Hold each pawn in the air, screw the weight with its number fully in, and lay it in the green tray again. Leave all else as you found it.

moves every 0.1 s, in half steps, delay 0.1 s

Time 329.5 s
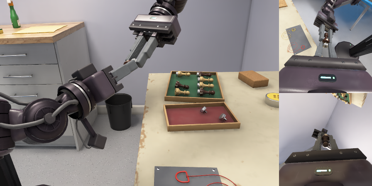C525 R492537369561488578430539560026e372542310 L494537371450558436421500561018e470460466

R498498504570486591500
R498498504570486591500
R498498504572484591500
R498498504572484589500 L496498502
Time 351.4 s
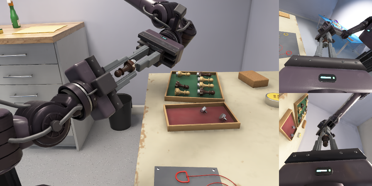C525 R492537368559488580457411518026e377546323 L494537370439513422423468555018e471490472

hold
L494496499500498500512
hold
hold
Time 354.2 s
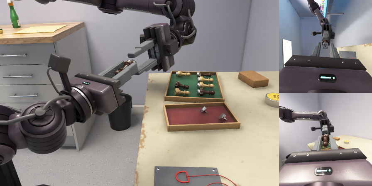C525 R492537369560481578577485437026e376527295 L494537370439513422508599511030e472506468

R496498500432516411500 L494498501570484589500e500504496
R496498500432516413500 L494498503568486587482e503504492
R498498500454510442500 L494496501545490560500
R498498502482502478500
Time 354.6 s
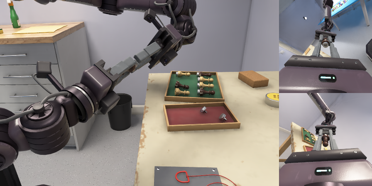C525 R492537369557484580537418457026e381518294 L494537370439514422448567553030e472507467

R496498502496500496500
L494498501500500500500
hold
R496498500504500502500 L494496499498500498500
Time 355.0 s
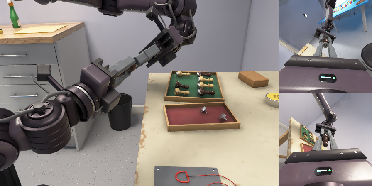C525 R492537369557484581533415460026e382516294 L494537370439513422444562555019e472508467

R496498500525494531500 L494496499475504469500
R496498500553488567500 L494496499448510431500e498472514
R496498502567486584500 L492498499434514414500
R496498502570486589500 L492496499430516409500
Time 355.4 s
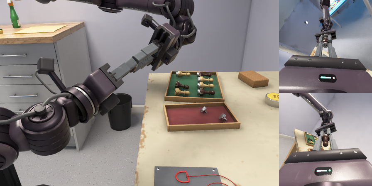C525 R492537369558482580561444443026e380520294 L494537370439513422473589537019e472505468

R498498502570484589500 L494498499430514409500
R498498502570484589500 L494498499430514411500
R498498502570484589500 L494498499430514411500
R498496502570486589500 L494496499432514409500
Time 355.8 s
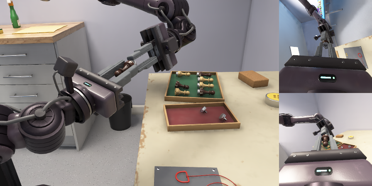C525 R492537368562481576578528444026e375528296 L494537370439513422540590484019e471499471

R498498504570486587500 L492498499432514411500e498464504
R498498504569486585500 L492498499434514414500e502470502
R498496504569484585500 L494496501434514414500e498486498
R498496504570484587500 L494498501432514411500
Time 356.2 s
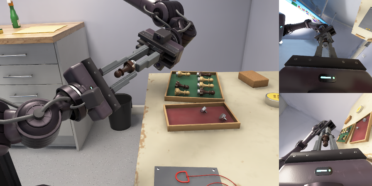C525 R492537368565484574540590484026e371536299 L493537370438513422577528443019e471492472

R498498504570484589500 L494498499430514409500
R498498504570484589500 L494498499430514409500
R497496506570484589500 L496498500430514409500
R495498505570484587500 L496498500432514411500
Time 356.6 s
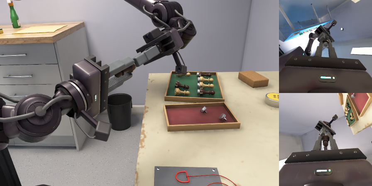C525 R492537368566489575473589537026e370541304 L493537370438513422560444443019e471491472

R495498505570484587500 L494498499432514411500
R495496505570484589500 L496498500430514409500
R495498505570484589500 L496498500430514409500
R497498506572482589500 L496498500430514411500
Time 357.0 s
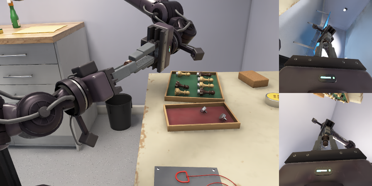C525 R492537368564492577426524563026e371544311 L493537370438513422499401484019e471491472

R497498506572482589500 L496498500430514411500
R495498505570484589500 L494498501430514411500
R495496505570484589500 L494496501430514409500
R495496505568484587500 L494496499432514411500
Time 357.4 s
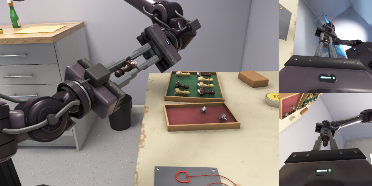C525 R492537368559491580432441544026e375546318 L493537370438513422439430537019e471491472

R498498504549488562500 L494496499451510438500
R498500504519494526500 L494498499481502474500
R498500504504498504500 L494496499497500494500
hold
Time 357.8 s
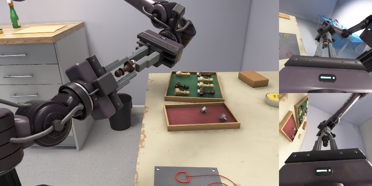C525 R492537369557489581458411518026e378545323 L493537370439514422423470555019e471490472

R498498504
L494496499500498502512
hold
hold
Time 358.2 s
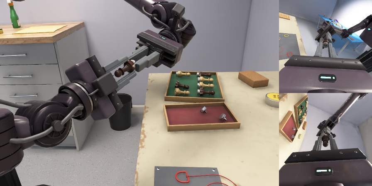C525 R492537369557489581458411517026e378545323 L493537370439513422422470555019e471490472

hold
R498498500498500498500 L496498502502500502500
R498498500477506473500 L498498504523496527500
R498498500449512436500 L497496506551488564500
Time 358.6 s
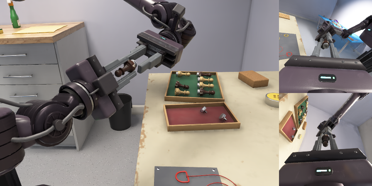C525 R492537369557489581455413520026e378545323 L493537369439513422423465554031e471491472

R496498500433514416500 L493494505565484584500
R496498500430516411500 L492496503568486589500
R498498498430516411500 L494496501570486589500
R498498498430516411500 L496498502570484589500
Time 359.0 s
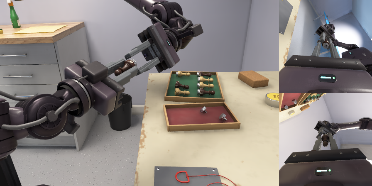C525 R492537369561492579422474557026e375545317 L494537369439513422461409515031e471490472

R498498500430516411500 L496498504570484589500e500496500
R498498500430516411500 L493496505570484591500
R496496500430516409500 L494494503570484589500
R496496500430516409500 L492500503572484591500
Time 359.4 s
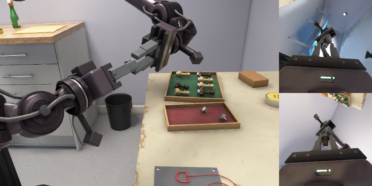C525 R492537369565491576441558557026e371544310 L494537370439513422529412463031e471490472

R498496500430516411500 L494496501570484591500
R498498500430516411500 L494496501570486589500
R496498500430516411500 L494496501570486589500
R496496500430516409500 L494496501570484589500
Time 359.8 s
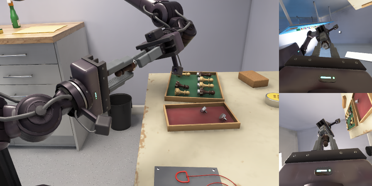C525 R492537369566487574503599515026e370540304 L494537370439513422575479437031e471491472

R496496500432514411500 L494498503570484589500
R496498500430516411500 L494496503570484591500e500500500
R496498500430516409500 L494496503570484591500
R496498502430516411500 L492496503570484589500
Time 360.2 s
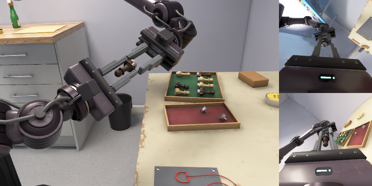C525 R492537369564482575563568463026e371534299 L494537370439513422567562458031e471491472

R496496502430516411500 L492498503570484589500
R496496502430514411500 L494496503568484589500
R496498502430514411500 L494496503570484591500
R496500502432514411500 L492496503570484589500
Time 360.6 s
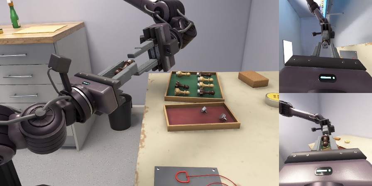C525 R492537369559481578578488438026e376527295 L494537369439513422510599509031e471493472

R496498502432516409500 L494496503568484589500e503552488
R496498502432516411500 L494496503568484589482e505572474
R498498500451510438500 L490494503547490562500e507558477
R498498500479504475500 L488496503519498524500
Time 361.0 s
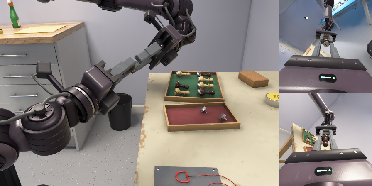C525 R492537369556483581538419456026e381518294 L494537370440513421447567552031e472504469

hold
hold
hold
hold
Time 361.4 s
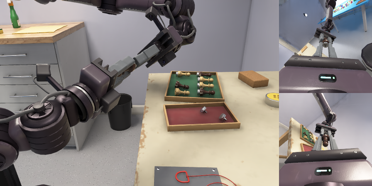C525 R492537369556484581533415460026e382517294 L494537370439513422444562554018e472507468

R498498502521494527500 L494496499479506471500
R498498500551488564500 L494496499449512436500
R496498502567486584500 L492498499433514416500
R496498502570484589500 L490496499430514411500
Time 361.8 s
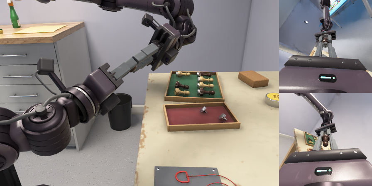C525 R492537369557482580560442444026e380520294 L494537370439513422471588538018e472504469

R498496502570484589500 L492496499430514409500
R498498502570486589500 L492498499430514409500
R498498502570486589500 L492498499432516411500
R498496502570484589500 L492498499432516411500
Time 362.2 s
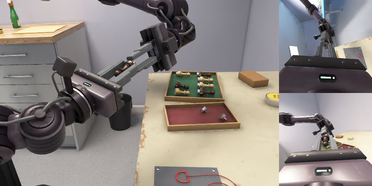C525 R492537368562481576578526443026e375528296 L493537370439513422538591485018e471498471

R500496502570484587500 L494496499430514409500
R498498504572484587500 L494498499430514409500
R497496506572484589500 L492498501430514409500
R497496506570484589500 L494498501430514411500
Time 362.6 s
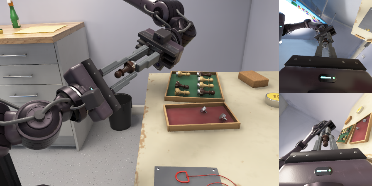C525 R492537368565483574540590484026e371536299 L493537369439513422578528444018e471492472

R497496506570484589500 L494498501430514411500
R497496506570484587500 L494498499430514409500
R498496504570484587500 L496498500430514409500
R497496506572484589500 L496498500432514409500
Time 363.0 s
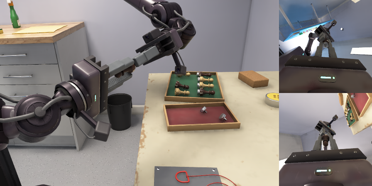C525 R492537368566489574474589536026e369541304 L493537369438513422560444443018e471490472

R497496506572484589500 L496498500430514409500
R495496505570484589500 L496498500430514411500
R495496505570484589500 L496498500430514411500
R495498505570484589500 L496498500430514409500
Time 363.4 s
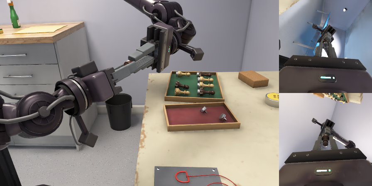C525 R492537368563493577426523563026e371544311 L493537369438513422500401484018e471491472

R497496506570484589500 L496498500430514409500
R495498505570484589500 L496498500430514409500
R495498505570484589500 L494496499430514409500
R498496504570484589500 L492496501432514411500
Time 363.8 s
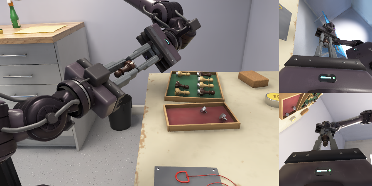C525 R492538368559492580432441544026e375545318 L493537369439513422439430536019e471491472

R498494504551488562500 L494498501451510438500
R498496504521496525500 L494498501479504473500
hold
hold
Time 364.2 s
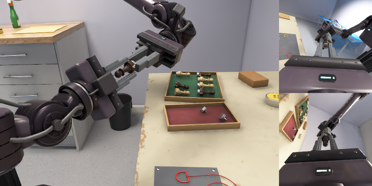C525 R492537369557490581458411518025e378545323 L493537369439513422423469556019e471491472

L494498501500500500512
hold
R498496504500498500500 L494498501502498500500
hold
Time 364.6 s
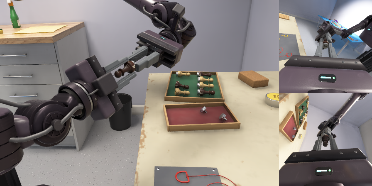C525 R492537369557490581458411518025e378545323 L493537369439513422423470556019e471491472

L494498501
hold
L496496504500500500507
R498498500491502489500 L504494515
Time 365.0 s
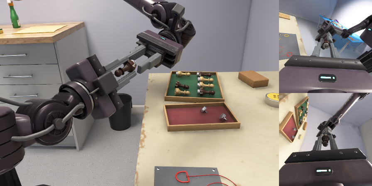C525 R492537369557490582458411518025e378545323 L493537369439513422422469555037e471491472

R498498500481504476500 L515492530502500498500
R496498500477506469500 L517494528505500495500e503506494
R496498498477506471500 L506496517507502491500e512520487
R496500500477504473500 L495494507510504487500e514524482
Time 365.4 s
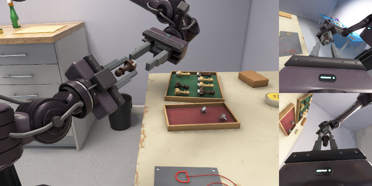C525 R492537369558491581444423531025e378545321 L498537373440516422422470554038e471490472

R498498500477504471500 L491494507512504487500
R496498500477504471500 L489496507512504487500
R496498500475506469500 L491496505512504485500
R496498500461508451500 L492498503521508474500
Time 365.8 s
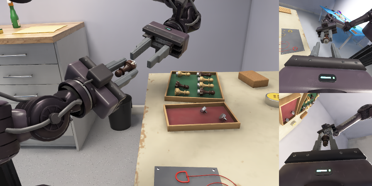C525 R492537369559493581431444545025e376545319 L498536375440528425420473554038e473493469

R498498500447512433500 L494500501533510462500
R498498498453512440500 L494500501530510463500e514496482
R496498500465508456500 L494500501521508474500
R496496502472506465500 L498498502516506480500e510492485
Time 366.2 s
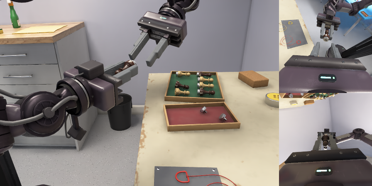C525 R492537369562494578422494562025e373545315 L497536375446556438418482555038e475492466

R498498500474506467500 L498498502516504482500
R498498500476506467500e501498494 L498498500514504480500e507482491
R496498500474506467500 L496500500516504480500e505476493
R496496500474506467500e499498494 L498496500517504478500e507472489
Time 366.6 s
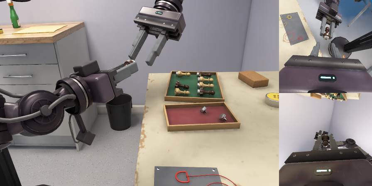C525 R492537369564493577427527563025e372545313 L498537375453570447418487556038e477490465

R496496500474506467500e498492482 L496498500516506480500e508472487
R498498500472506465500 L498498500516506480500e508472487
R498498500468508460500 L500498500519506476500e508468485
R496498500458510445500 L498500500526506469500e509456477
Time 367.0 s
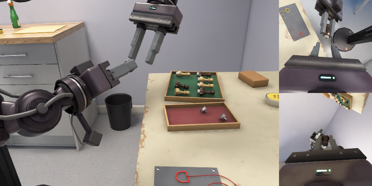C525 R492537369566493575442559556025e370544309 L498537375463583459419493558038e478484463

R496498500446512429500 L492500497528508465500e510448469
R496496500439514422500 L482500484521506472500e510456467
R496496500440514425500 L471502468512504485500e510466469
R498498500453510440500 L472504466505502495500e509478473
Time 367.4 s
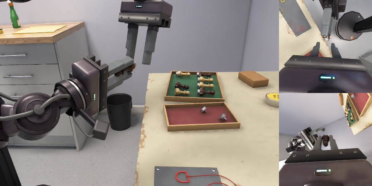C525 R492537369567488573489596526025e369542305 L495537373481595476421500561038e479474458

R498498500468506460500 L477502473500500498462e509492477
R498498500484504480500 L486502486e506498485
hold
R496498502
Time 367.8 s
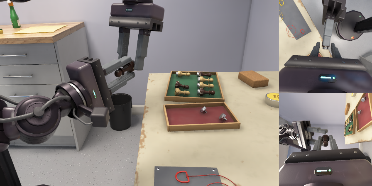C525 R492537368567486573515599506025e369539302 L492538368482596477421500562038e481472454

hold
hold
hold
hold
R496498502500500498512
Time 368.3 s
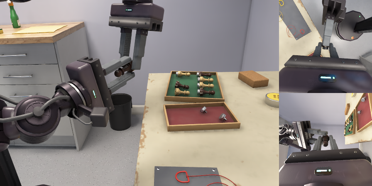C525 R492537368567486573515599506025e369539302 L492538368482596477421500562025e480472455

hold
hold
hold
hold
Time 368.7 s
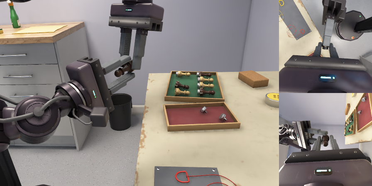C525 R492537369567485573515599506036e369540302 L492538368482596477421500562025e480472455

L496498500
R486500484500498500500 L505496511
R465506458502498502500 L519492530
R450510442504494504500 L528494537500498500500
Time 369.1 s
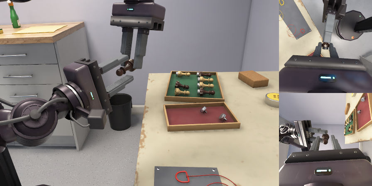C525 R490537366567485573515599507037e368539301 L493538370482596477421500562025e480472455

R450512448507484507500 L526498533498494500500
R464508464509484505500 L540508539492480499500
R484504484506492503500 L565524560484456500500
L583538580479438504500
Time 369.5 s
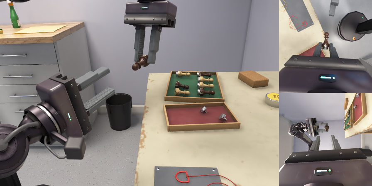C525 R482540356561484578510599513037e361538295 L502539379485594470415503552025e478477462

L588544591479430506500
L582546592481428506500
L576546593485426506500e442538552
L565544596491424507500e445528542
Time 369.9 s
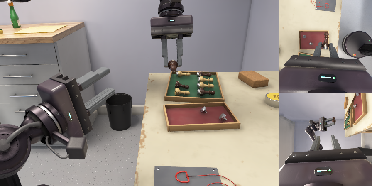C525 R482540357561484578509599513037e361538295 L522550399502588452400502500025e466494478

L553544597495426507500e452528533
L543544598497426508500e453532527
L531544600503426506500
L516544601507426505500
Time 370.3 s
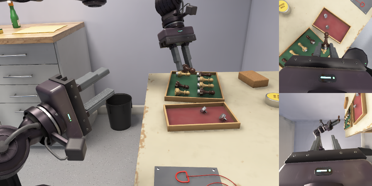C525 R482540356561484578509599513037e361538295 L533560421523587456416495446025e454501486

R496498500 L504546601512426503500e458520517
L496544600514428502500e462518514
L493544598514430500500e469512510
L491544579512444497500e477512505
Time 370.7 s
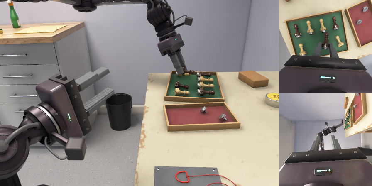C525 R482540356561484578509599513037e361538295 L534571444538591482458499409025e443505490

L492544547508466497500
L496540520506484499500
L497532506
L498518500500500500510
